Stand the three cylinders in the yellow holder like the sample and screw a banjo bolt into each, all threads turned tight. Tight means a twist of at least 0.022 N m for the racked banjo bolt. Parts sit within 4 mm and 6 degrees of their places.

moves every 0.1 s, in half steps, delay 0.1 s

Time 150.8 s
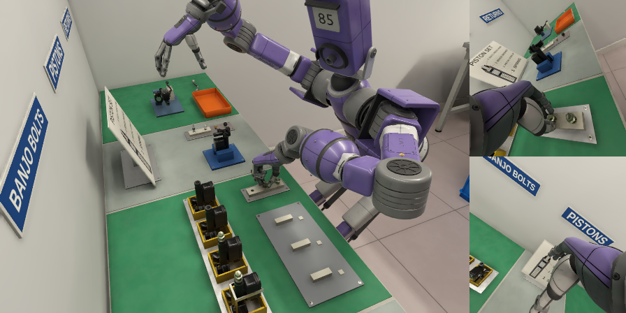C537 R459583462500600500406500465096t515488623i521606624m504606625r487607622e500580528 L517669436491599489579500438012t515466625i524438625m506441625r490460566e574608360

Lt500496499i499501500m500501499
Lt501490497i499503499m499503498r500500498
Lt502484495i499504498m499504497r500500497
Lt502484495i499506498m499506497
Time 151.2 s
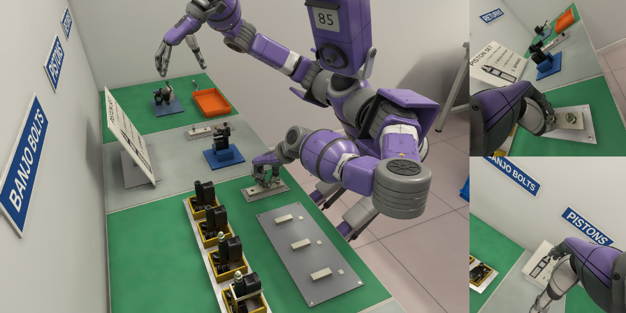C537 R459583462500600500406500465096t515488623i521606624m504606625r487607622e500580528 L517669436491599489579500438010t515465625i524440626m506442625r490460566e574608360

L500498500i499507497r500500497
L498478500i498508497m500505498r500500497
L496458498500496500500t501489497i498507498m501503499
L485448483500484500500t501492498m501502500r500499497e508468503
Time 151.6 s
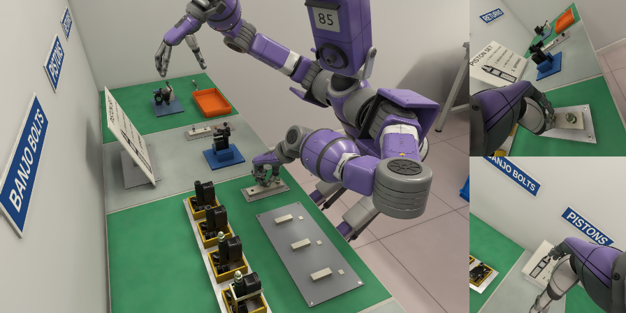C537 R459583462500600500406500465096t515488623i521606624m504606625r487607622e500580528 L517668436491599489578500438006t515462624i524439625m505444624r490460562e575607360

L471450468500472498500e508464503
L462456457500466498500r500499497
L458458455500462500500t501491497r500499497
L458460453500460500500
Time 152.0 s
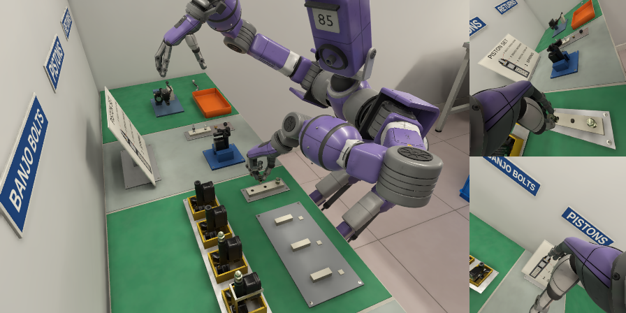C537 R459583462500600500406500465096t515488623i521606624m504606625r487607622e500581527 L513658431493599488586500450007t515463624i524439626m506444625r490459559e576601360

L460462455500462500500t501489496i499509497m500503499r500499499
L460464455500462500500r500499499
L458464453498462500500t501488496
L460464455498462500500e485476513
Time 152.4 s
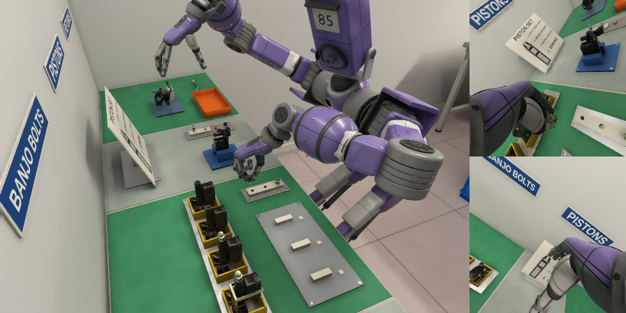C537 R459583462500600500406500465096t515488623i521606624m504606625r487607622e500581527 L503649420498599487598499480006t515463624i525439626m506445625r490457556e575598362

L458462453498462502500e483484511
L460466453498462502500m500504498e479498510
L460472453500462500500t501487496i497510497
L458474453500462500500t501486496
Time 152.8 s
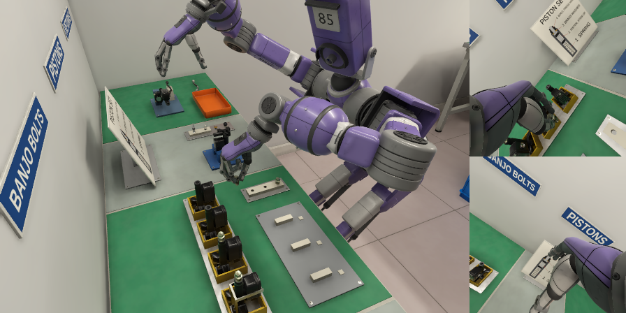C537 R459583462500600500406500465096t515488623i521606624m504606625r487607622e500580528 L494641410501599486600500508006t515463624i525439626m506445625r490457555e571595364

L456478451498462500500t501486495
L456488449498462500500
L456496449500462500500
L458502451500464500500e470494521
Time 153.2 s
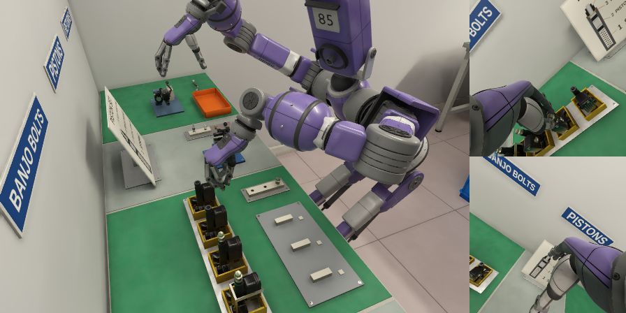C537 R459583462500600500406500465096t515488623i521606624m504606625r487607622e500580528 L485637399506599488593499536006t515462624i524439626m506445625r490457555e566593368

L462506455498468500500
L471512468498476500500
L485518483498486500500
L493512493
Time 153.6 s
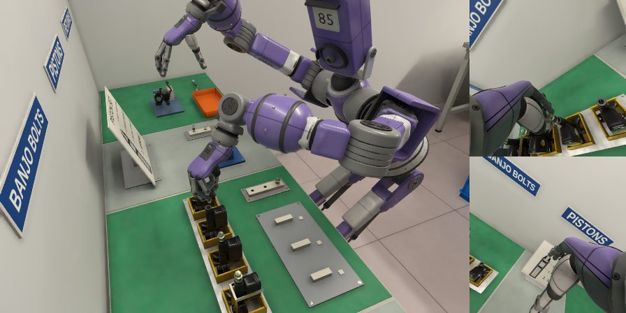C537 R459583462500600500406500465096t515488623i521606624m504606625r487607622e500580528 L477638390509599489582499557006t515462624i524439626m506445625r490457555e559593372

hold
hold
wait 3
Li498511496
L500498502
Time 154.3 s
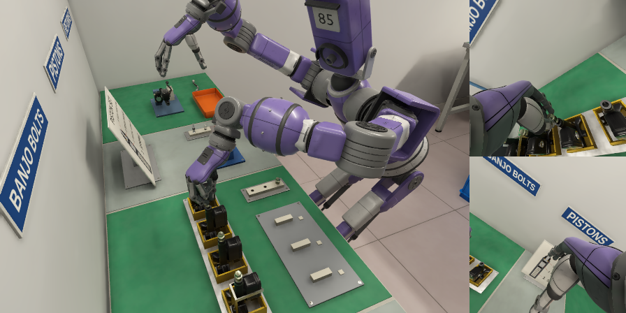C537 R459583462500600500406500465096t515488623i521606624m504606625r487607622e500580528 L476640389509599489581499559006t515462624i524439626m506445625r490457555e559594372

hold
hold
hold
L502502500496500502500
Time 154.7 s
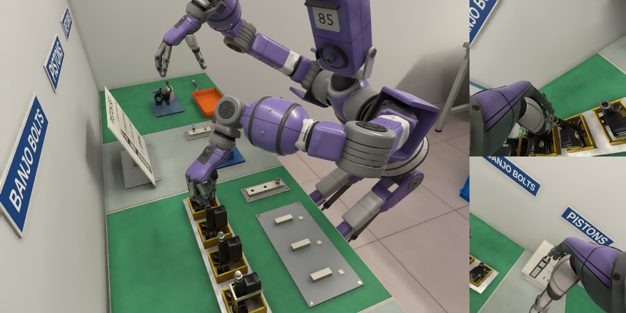C537 R459583462500600500406500465096t515488623i521606624m504606625r487607622e500580528 L476640390509599489581499559006t514463624i524439626m506445625r490457555e559594372

L502502502492500505500
L502502502492500503500
L502502502494500500500
hold
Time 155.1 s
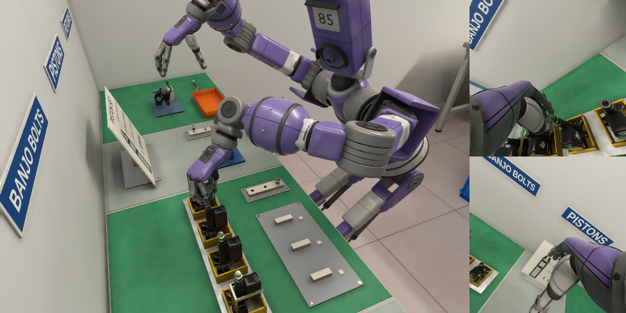C537 R459583462500600500406500465096t515488623i521606624m504606625r487607622e500580528 L477640390507599484581504559006t514463624i524439626m506445625r490457555e559594372

hold
hold
L500502500506500500500
L500504498510500497500
L500506498
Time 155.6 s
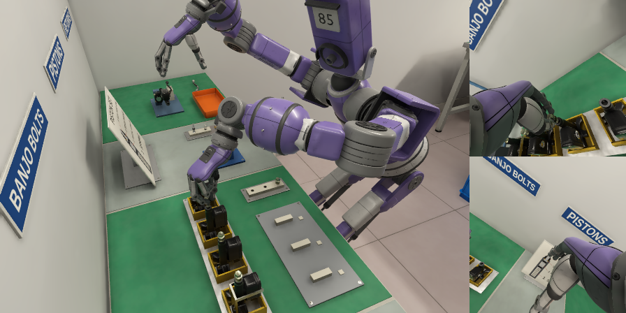C537 R459583462500600500406500465096t515488623i521606624m504606625r487607622e500580528 L477640390507598484581504559006t514463624i524439626m506445625r490457555e559594372

L500504500498500500500
L500504502490500503500
L500504502488500503500t502487496i497511496m500503499
L500504502488500503500
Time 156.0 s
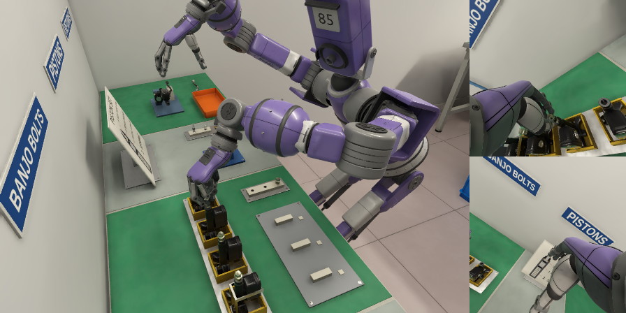C537 R459583462500600500406500465096t515488623i521606624m504606625r487607622e500580528 L477641390507599485581503559006t514463624i524439626m506445625r490457555e558594372

L500502502488500503500
L500502502494500500500
L500504500502500498500
hold
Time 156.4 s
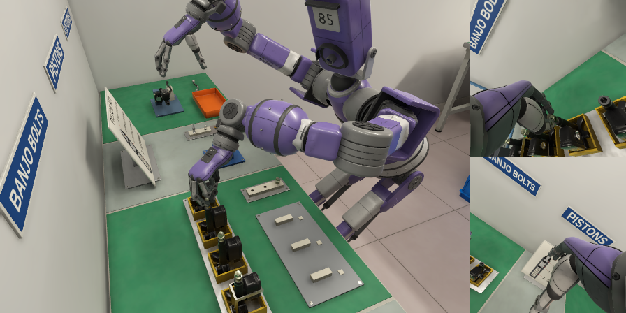C537 R459583462500600500406500465096t515488623i521606624m504606625r487607622e500580528 L477642390506597478581509558006t514463624i523440625m506445625r490457555e558594373

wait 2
L500502502
L500498500
L500496500506500500500
L500492498510500499500e508494497
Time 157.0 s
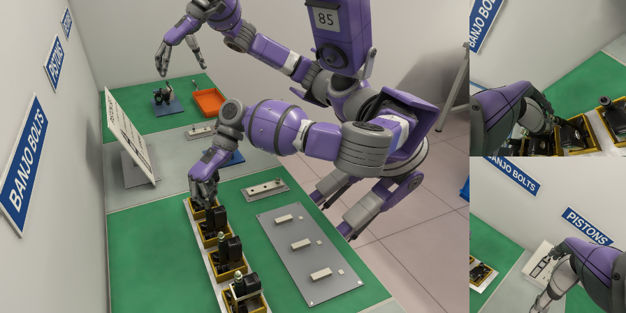C537 R459583462500600500406500465096t515488623i521606624m504606625r487607622e500580528 L477642390506598479581507558006t514463625i523440625m506445625r490457555e558594373

L500490498508500499500
hold
L500494500
hold
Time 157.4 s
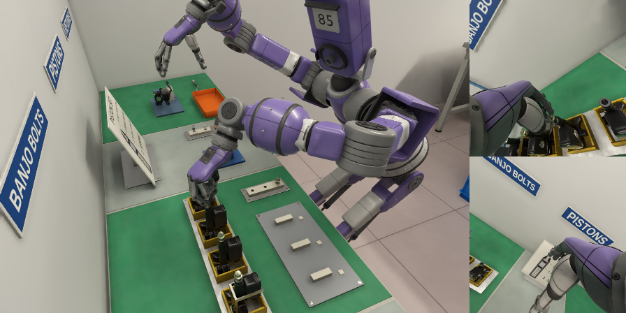C537 R459583462500600500406500465096t515488623i521606624m504606625r487607622e500581528 L477641390507598484581504559006t515463625i523440625m506445625r490457555e559593372

hold
hold
L500504500
L500508500
L500508500
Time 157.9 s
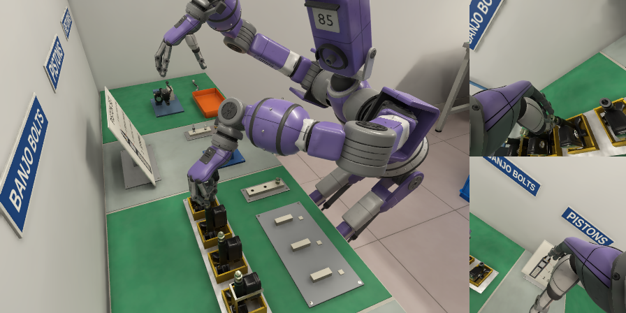C537 R459583462500600500406500465096t515488623i521606624m504606625r487607622e500581528 L477641390507598484581504559006t515463625i523440625m506445625r490457555e559593372

L500504500
hold
hold
L500504502500522500500t502486495m500501500
L502504502500548500500
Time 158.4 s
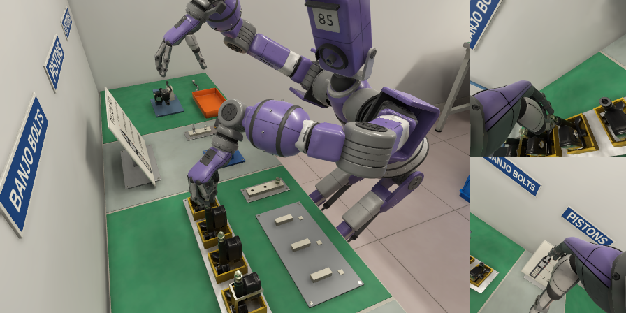C537 R459583462500600500406500465096t515488623i521606624m504606625r487607622e500581528 L477642389507598484581504559006t515463625i523440625m506445625r490457555e559594372

L504504500500578498500e555520459
L506506498502602498500
L504504498502606500500
L504504496502600500500
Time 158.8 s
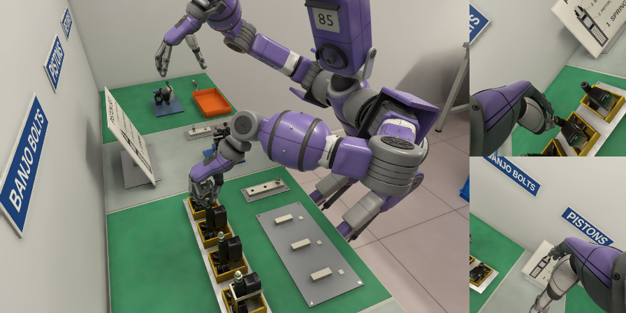C537 R459583462500600500406500465096t515488623i521606624m504606625r487607622e500581528 L477642389497598483600503500006t515463624i523439625m506445625r490457555e568598365

L502506498500594500500e515530487
L500504496500592502500e492540495
Re500502500 L500504496502588502500e472558504
L500504498502556500500
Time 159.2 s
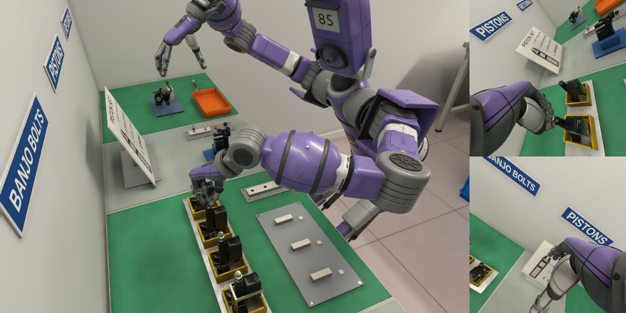C537 R459584462500600500406500465096t515488623i521606624m504606625r487607622e500581528 L477642389486598489578504437006t515463624i523439625m506445625r490457555e572606361

hold
hold
hold
L500504500500498500500t501490497i499508497
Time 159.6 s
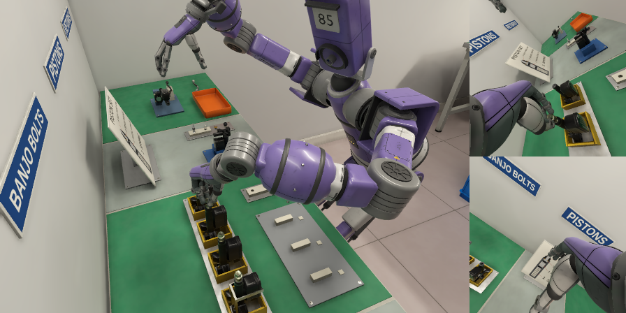C537 R459583462500600500406500465096t515488623i521606624m504606625r487607622e500581527 L477642389484598492566504425006t514463624i523439625m506445625r490457555e569611362

L500504500500496500500t500496499i500503499m500501500
L500504500500494500500t500501500i500499500m500499500
L500504502500486498500t500501500i499498500m500498500
L500506502502456496500t500502500i499498500m500497500
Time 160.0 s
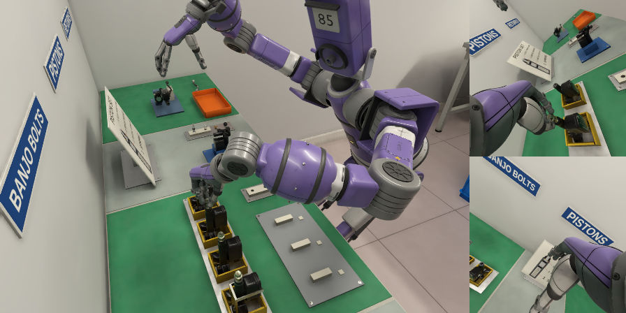C537 R459583462500600500406500465096t515488623i521606624m504606625r487607622e500581527 L477642389484598491568505427008t514464625i524439625m506445625r490457555e569611362

L500506502504422496500t501502500i500498500m500497500
L500504504504406498500t501506499i500495500m500492500r500501502
L498502504504402498500t501506499i500496500m500492500r500501505
L496502504506396498500i500499500m500492500r500503506e469490515
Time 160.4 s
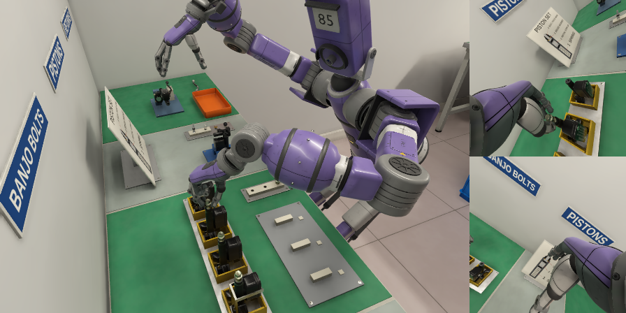C537 R459583462500600500406500465096t515488623i521606624m504606625r487607622e500581527 L477643389494599487597503475018t515469624i523434625m506438625r490458557e572608361

L496502502506390500500t500501500i500502500m500497500r500502507
L496502502506384501500m500501500r500501505
L496502502504378502500r500500504e424472554
L496502500504378502500e421470565
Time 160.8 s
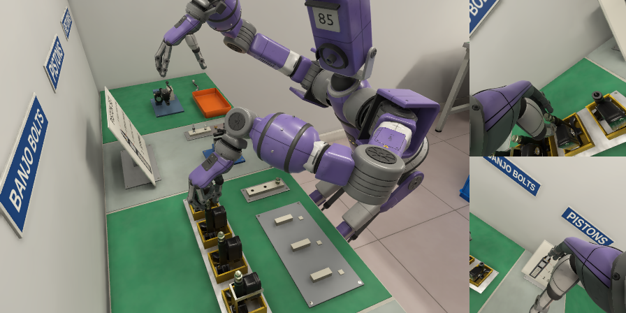C537 R459583462500600500406500465096t515488623i521606624m504606625r487607622e500580528 L477643390503600492584501554022t515471624i523435625m506434625r490460564e562605366

L498502500502376504500e422468575
L498504500502378504500e431454584
L500502500500378504500e436444598
L500500498499378506500e436458604
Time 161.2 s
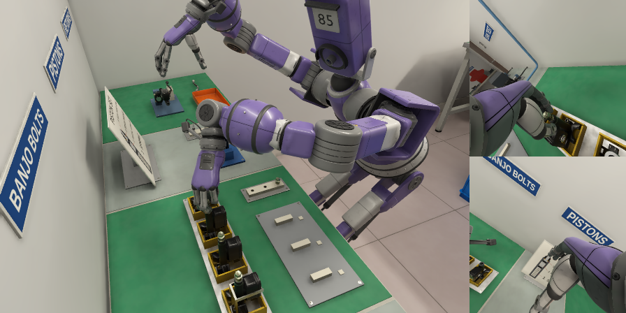C537 R459583461500600500406500465096t515488623i521606624m504606625r487607622e500581527 L476645390505600500510500600021t515471624i523435625m506435625r490460566e547598381

L498500498497386506500e442496595
L498500498499394506500e445518589
L500502500498432504500
L500498500498472502500
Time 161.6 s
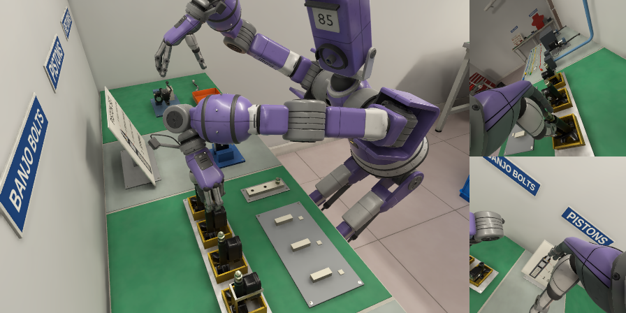C537 R459583462500600500406500465096t515488623i521606624m504606625r487607622e500581527 L476645390501600501441500581021t515471624i523435625m506435625r490460566e535594401

hold
L500500498
Li500502500m500501500
L500500500500502500500t500496500i500505500m500505500
L500500500500504500500
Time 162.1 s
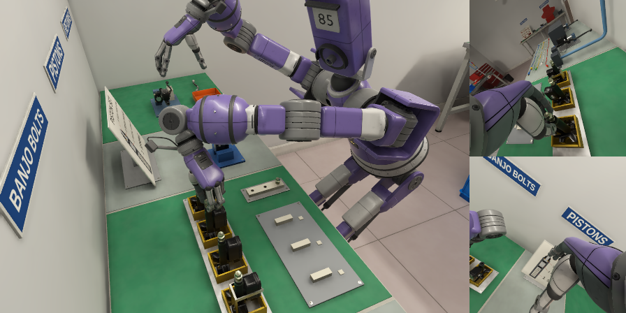C537 R459583462500600500406500465096t515488623i521606624m504606625r487607622e500581527 L476645390500600500431500573021t515471624i523436625m506435625r490460566e533596404

L500500500500506500500t500496500i500505500m500505500
L500500500500506500500t500496500i500500499m500505500e504488500
L498500500500506500500i500499500m500505500
L498500502500510500500t500496500m500505500
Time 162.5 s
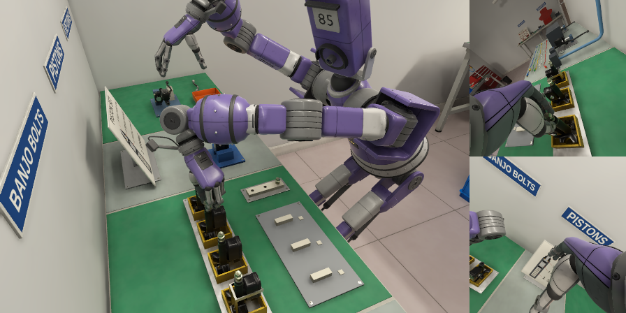C537 R459583462500600500406500465096t515488623i521606624m504606625r487607622e500581528 L476645390500600500434500575011t515467624i524440626m506441625r490460566e533595404

L500502500500538500500t500496500m500505500
L502500500500574500500t500496500m500500499
L502500500500598500500t500499499i500503499m500501499
L502500500502610500500t501494497i499506498m500503498r500500499
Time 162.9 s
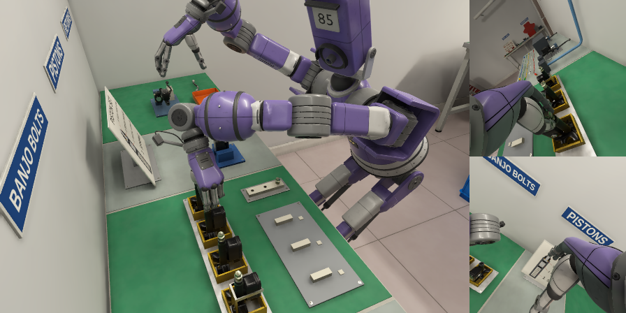C537 R459584462500600500406500465096t515488623i521606624m504606625r487607622e500581528 L476645390500600500459500591007t515463625i524438626m506446626r490460566e538589398

L502500502502618500500t501489496i499508498m500506498r500500497e577494407
L502500502502620502500t501487496i499508498m500506498e582520401
L502500500502618502500m500504498r500500497
L502500500500620500500t502489496i498510497m500502499r500500497
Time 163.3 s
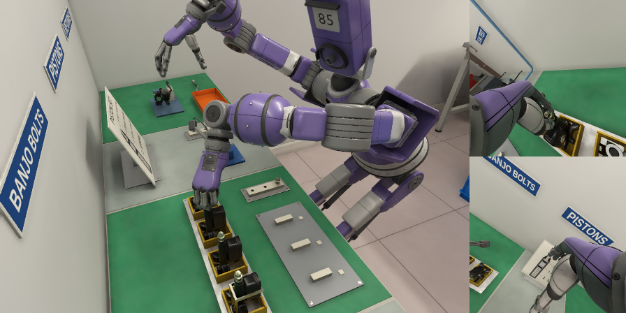C537 R459583462500600500407500465096t515488623i521606624m504606625r487607622e500581528 L476645390500600500541500591003t514461623i524439626m506449624r490460563e554588379

L502502500500616500500t503489496e573532440
L502502498502608500500m500501500r500499497
L502502498502602500500r500499497
L500502498502598500500e520538478
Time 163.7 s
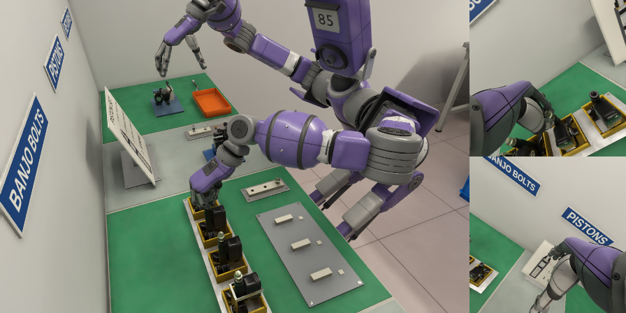C537 R459583462500600500406500465096t515488623i521606624m504606625r487607622e500581527 L477645390500600500595500530002t515461623i524438626m506450624r490459560e569595365

L500502498500596500500i498511496r500499497
L498502498500596500500e478562496
L498502498500598500500e451582510
L500502498500594500500
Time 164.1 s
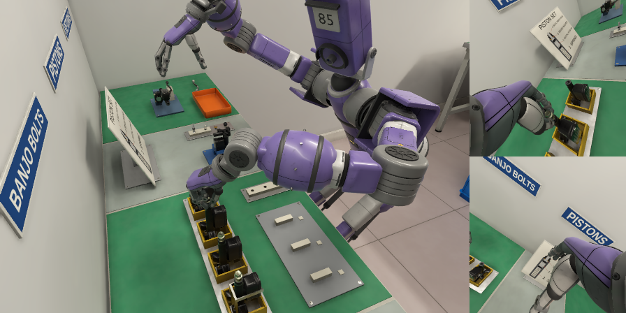C537 R459583462500600500406500465096t515488623i521606624m504606625r487607622e500581528 L477644389500600500592500461002t515461623i524439626m506450624r490458557e570605362

L500502500500560502500e461530519
hold
L502502500500504500500
Lt503489497m500499501r500499500
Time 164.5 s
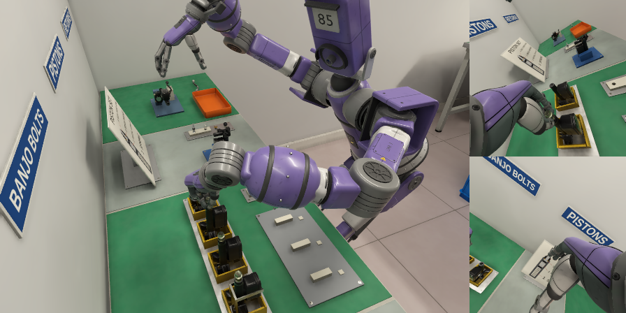C537 R459584462500600500406500465096t515488623i521606624m504606625r487607622e500581527 L477645389499600501566501425002t515461623i524439626m506450624r490458556e562613365

Lt502492498i499509498m500498502
Lt502494498i499506498m500499501
L500502500500496498500t501498499i500502499m500500499
Lt500501500i499500500r500501500
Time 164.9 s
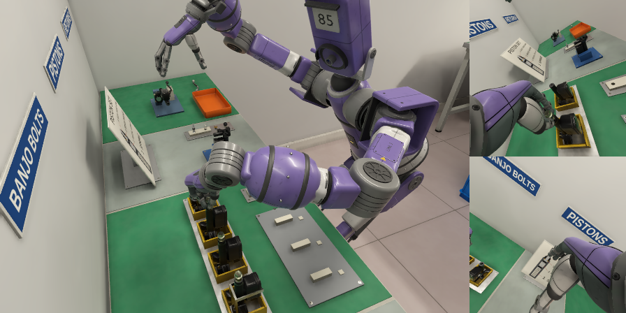C537 R459583462500600500406500465096t515488623i521606624m504606625r487607622e500581527 L477645389499600501566501425002t515461624i524439626m506449625r490457556e562613365

L500502502498494500500t500501500i500499500m500499500
L500500502498494500500t500502500i500498500m500498500
L500500500500494500500t500502499i500498499m500497500
L500500500500484500500t500507500i499494500m500490501r500501502
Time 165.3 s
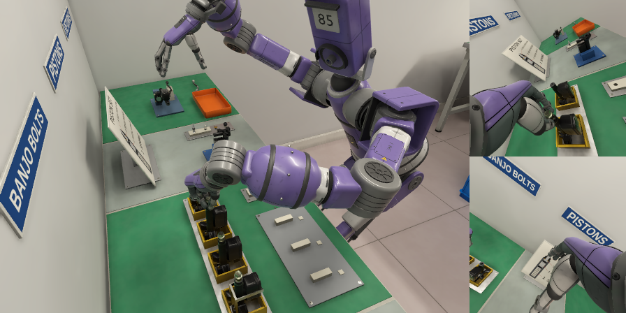C537 R459583462500600500406500465096t515488623i521606624m504606625r487607622e500581527 L477645389500600500569500427005t514463624i524437626m506449624r490458556e562613365

L500500500500450500500i500495500m500485502r500501505
L502500502500418500500t501506501i500498500m500485501r500502506
L502500502500402500500i500503500m500489501r500501506
L500498502500402500500m500499501r500500505
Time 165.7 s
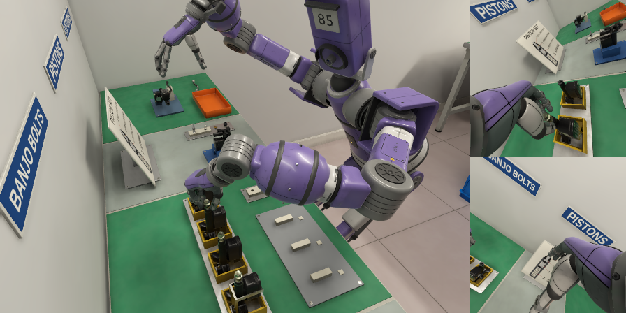C537 R459583462500600500406500465096t515488623i521606624m504606625r487607622e500581527 L477645389500600500589499455021t514469624i524432626m506435625r490459560e568612362

L498498504500398500500m500503501
L498500504500388500500r500500502
L496500502500380500500m500502499
L496498500500376502500e428474548
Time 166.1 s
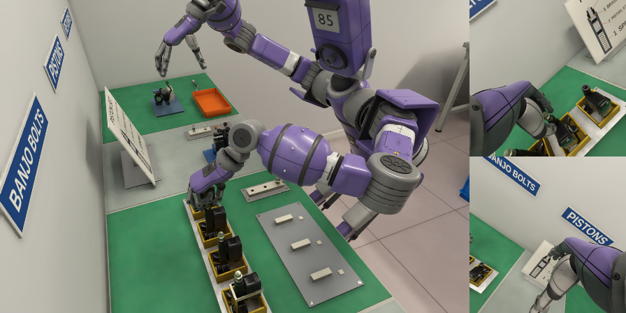C537 R459583462500600500406500465096t515488623i521606624m504606625r487607622e500581527 L477645390501600500596499528022t515471624i523435626m506434626r490460565e567607363

L496500500500380500500
L498500502500378498500e416476573
L498504502500378496500e419454589
L500500502498378496500e426436604
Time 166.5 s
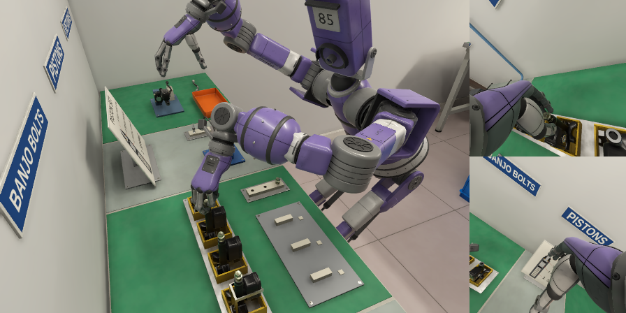C537 R459583462500600500406500465096t515488623i521606624m504606625r487607622e500581528 L476645390499600501548499588021t515471624i523435626m506435625r490460566e552602375

L500496500498384498500e435450608
L498496498498392500500e440488599
L498500498498404500500e447514591
L500500500500434500500e462512569
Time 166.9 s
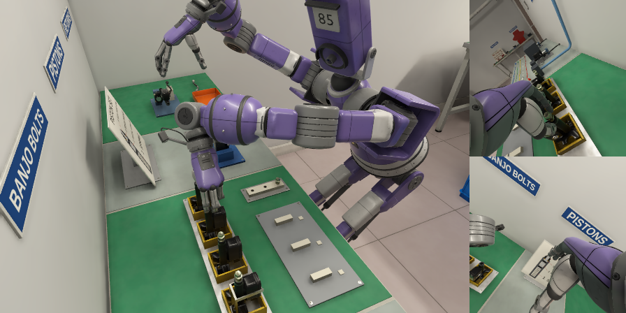C537 R459583462500600500406500465096t515488623i521606624m504606625r487607622e500581528 L476645390500600501455499589021t515471624i523435626m506435625r490460566e538594396

L500498502500472500500
L500498500
hold
hold
